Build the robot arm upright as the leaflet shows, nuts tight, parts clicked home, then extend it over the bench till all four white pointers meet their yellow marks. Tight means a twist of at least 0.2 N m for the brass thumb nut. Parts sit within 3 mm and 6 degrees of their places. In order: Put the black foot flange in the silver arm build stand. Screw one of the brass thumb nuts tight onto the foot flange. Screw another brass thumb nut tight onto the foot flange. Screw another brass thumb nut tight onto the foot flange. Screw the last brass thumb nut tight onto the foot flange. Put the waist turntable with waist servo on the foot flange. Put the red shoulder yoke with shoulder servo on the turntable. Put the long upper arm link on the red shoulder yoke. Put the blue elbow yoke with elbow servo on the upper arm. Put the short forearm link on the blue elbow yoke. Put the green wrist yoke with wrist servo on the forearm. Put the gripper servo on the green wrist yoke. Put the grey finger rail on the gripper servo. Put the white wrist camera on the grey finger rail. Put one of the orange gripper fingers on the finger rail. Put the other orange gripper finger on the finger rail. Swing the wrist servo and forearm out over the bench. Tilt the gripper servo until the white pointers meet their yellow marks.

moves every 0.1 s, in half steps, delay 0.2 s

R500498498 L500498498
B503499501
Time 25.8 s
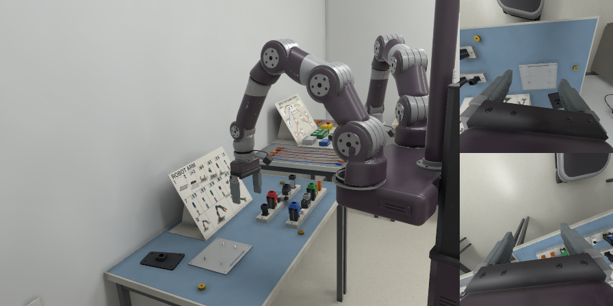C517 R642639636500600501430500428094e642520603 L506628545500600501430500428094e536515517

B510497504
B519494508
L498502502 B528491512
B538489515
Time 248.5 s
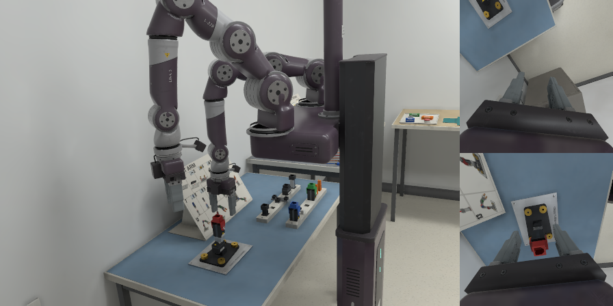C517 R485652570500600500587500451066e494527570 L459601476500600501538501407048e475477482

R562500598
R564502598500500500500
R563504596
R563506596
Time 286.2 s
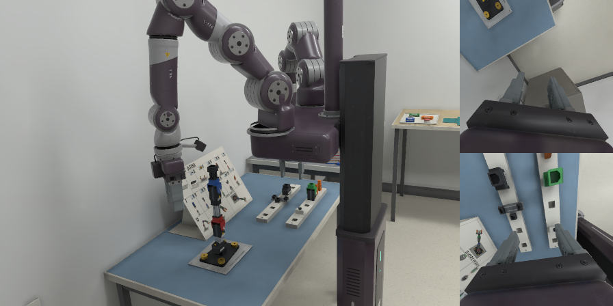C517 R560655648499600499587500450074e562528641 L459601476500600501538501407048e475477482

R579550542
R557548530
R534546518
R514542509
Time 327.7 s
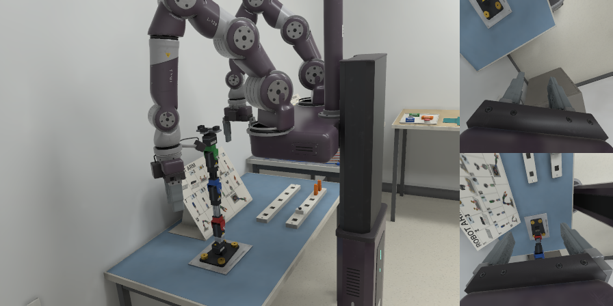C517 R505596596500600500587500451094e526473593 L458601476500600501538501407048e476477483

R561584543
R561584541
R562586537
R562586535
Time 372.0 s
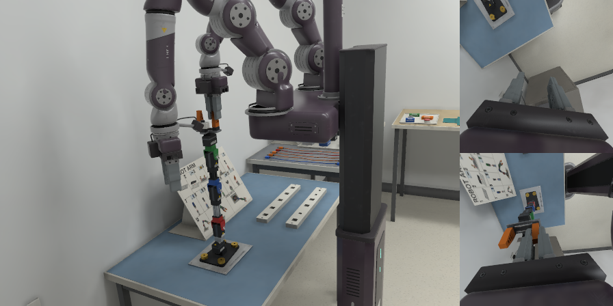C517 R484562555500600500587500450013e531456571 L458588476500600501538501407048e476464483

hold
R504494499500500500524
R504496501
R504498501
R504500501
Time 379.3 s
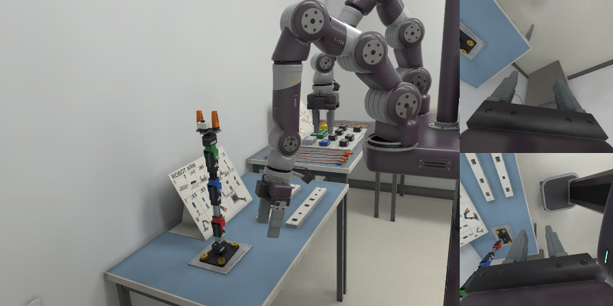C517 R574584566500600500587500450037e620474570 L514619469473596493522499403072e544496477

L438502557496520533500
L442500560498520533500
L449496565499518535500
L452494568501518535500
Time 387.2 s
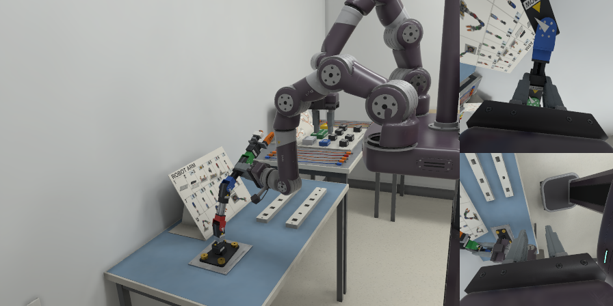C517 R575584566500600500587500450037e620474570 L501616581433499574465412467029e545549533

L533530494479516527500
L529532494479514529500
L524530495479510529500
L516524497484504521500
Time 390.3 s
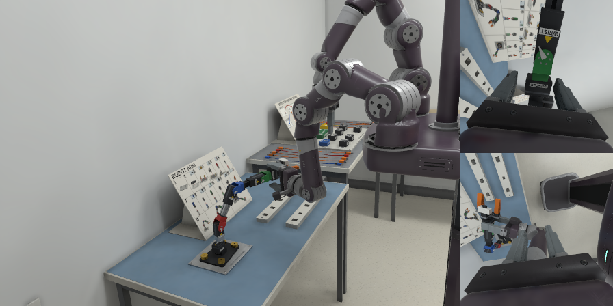C517 R575584566500600500587500450037e620474570 L529627593447500585496400498074e560559544

L504498499500500500460
L502498500500500500460
L500498498500500500460
L502500498500500500480
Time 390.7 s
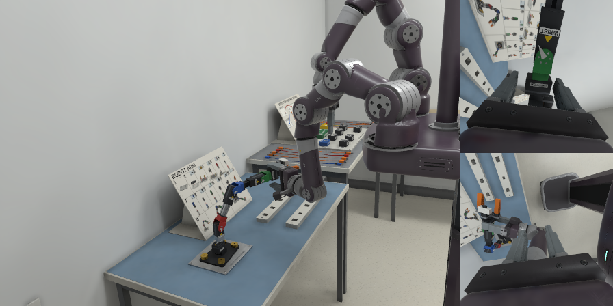C517 R575584566500600500587500450037e620474570 L529627593447500585496400498056e560559544

hold
hold
R502498498
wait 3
L500498498
L500500498
hold
hold
L499504496497498505500
L499508496494498511500
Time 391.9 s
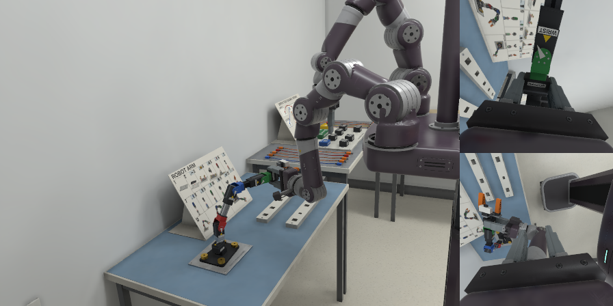C517 R575584566500600500587500450037e620474570 L530627593447500585496400498046e560559544

L499514496488500521500
L497518496481500530500
L497520494480500534500
L497520493480500534500
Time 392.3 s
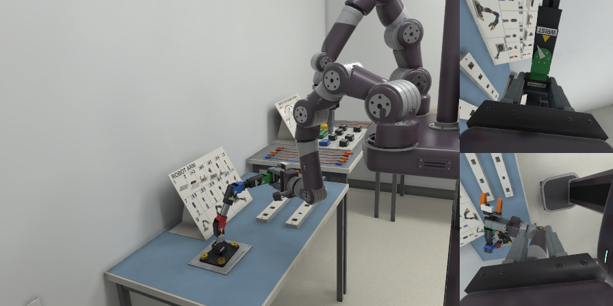C517 R575584566500600500587500450037e620474570 L530629593447500585504400502046e560561544

L496520491480502532500
L496520489480502532500
L495520487482502534500
L493520487482502532500
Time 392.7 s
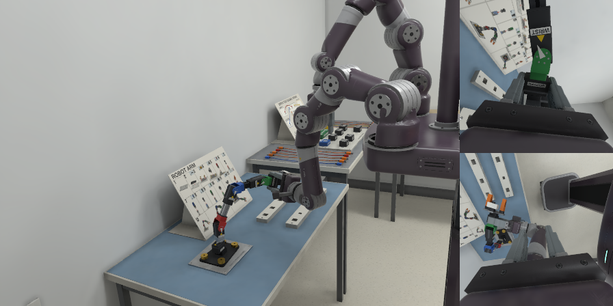C517 R575584566500600500587500450037e620474570 L529633592447500585528405517046e560566542

L494514489487502525500
L494508491491500516500
L495502495496500509500
hold
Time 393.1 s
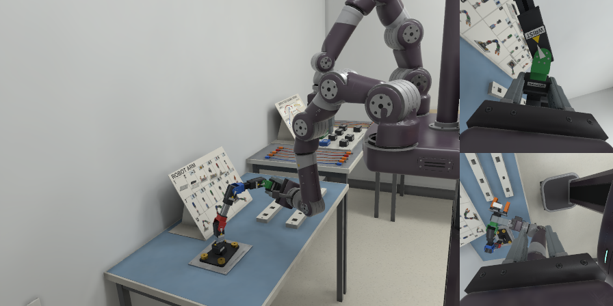C517 R575584566500600500587500450037e620474570 L528637591449499586546416527046e559570540

hold
L497496496498500502500
L495492497497498505500
hold
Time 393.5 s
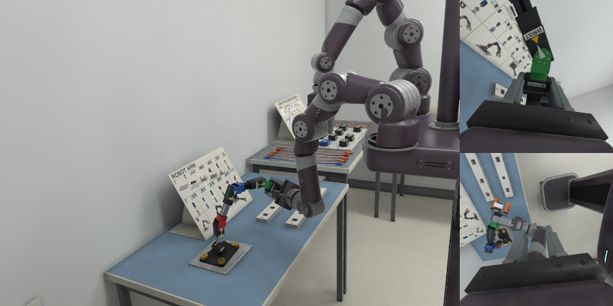C517 R575584566500600500587500450037e620474570 L528638590449499586551419529046e558571539

L497494496499500504500
hold
hold
hold
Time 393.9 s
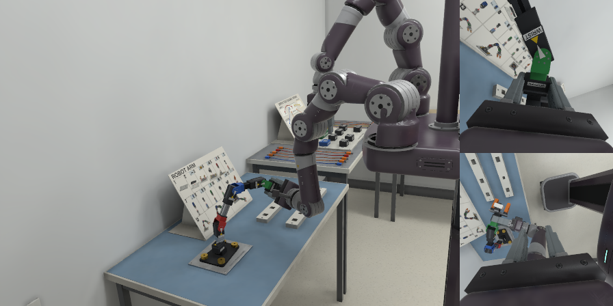C517 R575584566500600500587500450037e620474570 L528638590449499586552420530046e558570539

L498490500500498502500
L498488502502498500500
L498490500502498500500
hold
hold
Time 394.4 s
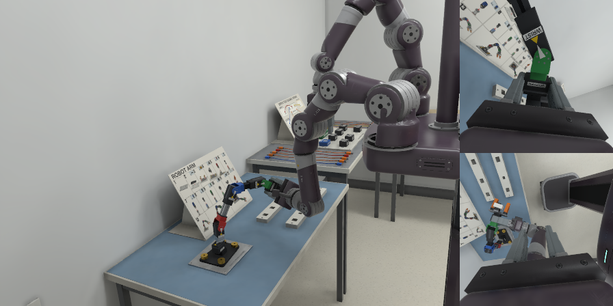C517 R575584566500600500587500450037e620474570 L528637590448499586551419530046e558570540

L500492500500498502532
hold
hold
L502500500500500500500
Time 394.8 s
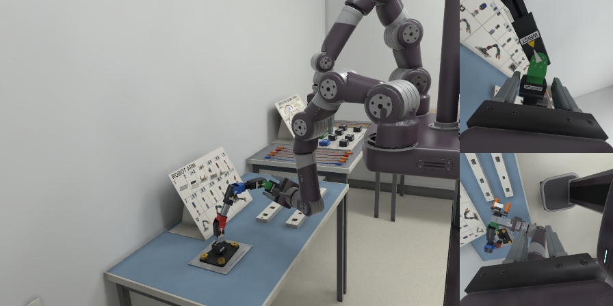C517 R575584566500600500587500450037e620474570 L527636591448499585551420530077e558570540

hold
hold
L505498493
L513498481
L523498463
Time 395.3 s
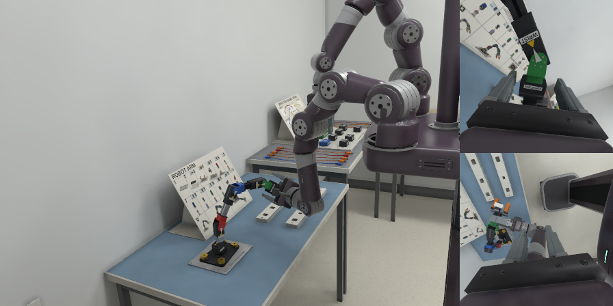C517 R575584566500600500587500450037e620474570 L527636591448499585551420530078e559570540

L536500444
L544498430
L543498428
L539498439
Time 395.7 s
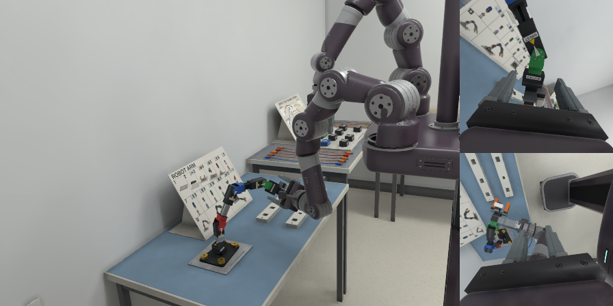C517 R575584566500600500587500450037e620474570 L532637583448499585551420531078e559570538

Re500500502 L528500456502500500500e508510470
L517500472e510506478
L508498488e504502491
Le502500498
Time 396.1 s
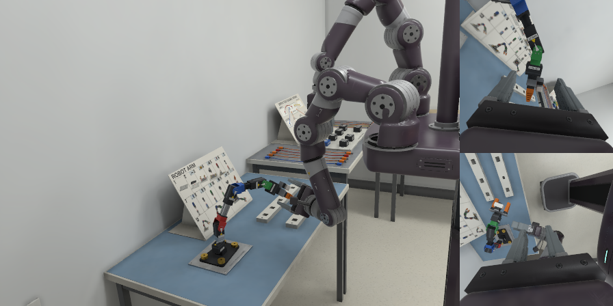C517 R575584566500600500587500450037e620474570 L540637570448499585551419530078e559571532

L502498500
hold
hold
hold
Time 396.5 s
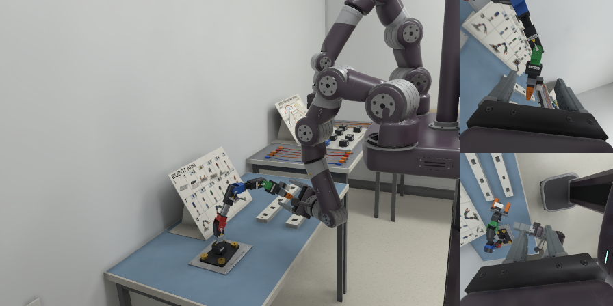C517 R574584566500600500587500450037e620474570 L540637569448499585551419530078e559572530

hold
hold
hold
hold
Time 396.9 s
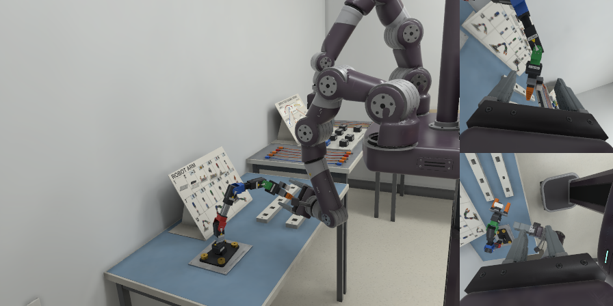C517 R575584566500600500587500450037e620474570 L540637569448499585551419530078e559572530

hold
hold
hold
hold
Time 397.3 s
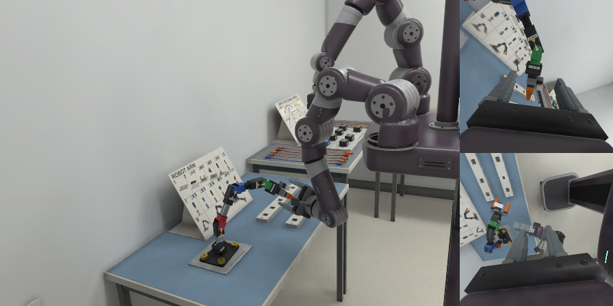C517 R575584566500600500587500450037e620474570 L540637569448499585551419530078e559572530

done
